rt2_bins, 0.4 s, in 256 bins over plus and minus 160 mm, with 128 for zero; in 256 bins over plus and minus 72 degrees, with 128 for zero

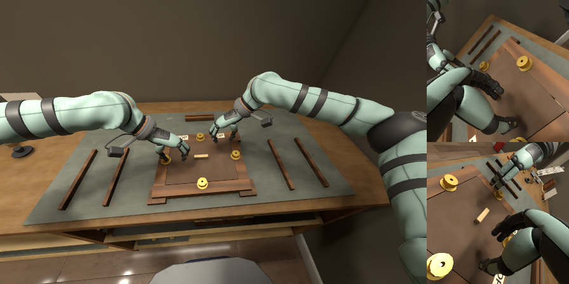R 518 -82 98, 1 0 -100, 2 100 0, 40, tips 12 13 104, 20 66 105, 6 66 106. L 450 81 97, 0 0 -100, -5 100 0, 40, tips 13 -13 104, 20 -66 105, 6 -66 105. Base. Camera 184 -8 462, 66 -8 -75, -9 -100 2

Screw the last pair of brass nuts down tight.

0 104 98 101 128 128 129 129 128 128 128 128 128 128 128 128 128 152 157 100 128 128 131 128 128 128 128 128 128 128 128 128 128 128 128 128
